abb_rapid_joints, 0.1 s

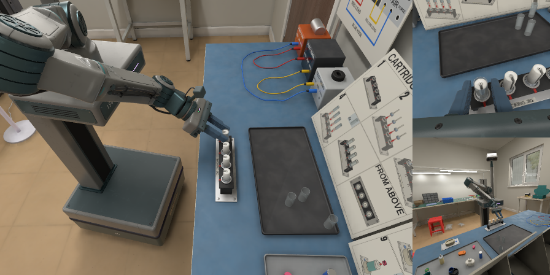R joints 64 68 51 139 5 -55 119, 533 -76 79, 80 1 -60, 1 -100 0, 30. Torso joints 534. Base. Camera 617 -579 652, -18 63 -76, 97 22 -4
MoveAbsJ [63.7,68.2,50.8,139.0,5.2,-55.0,119.2], vmax, fine, tool0;
g_MoveTo 29.7;
Set_torso [533.6];
Set_base [0.0,0.0,0.0];

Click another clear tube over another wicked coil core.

MoveAbsJ [64.2,66.3,52.0,139.6,6.6,-54.1,119.4], vmax, fine, tool0;
